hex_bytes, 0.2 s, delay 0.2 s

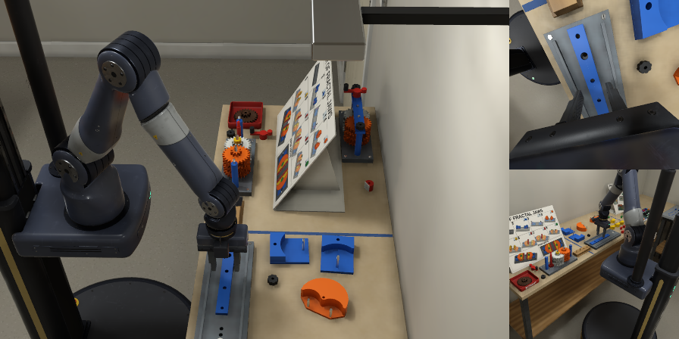R -95 1160 964, 1 100 0, 100 -1 -7, 44. Base. Camera 2022, -2 67 75, 100 2 0

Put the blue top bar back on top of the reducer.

7FF7FA87F800800800A7F800800800
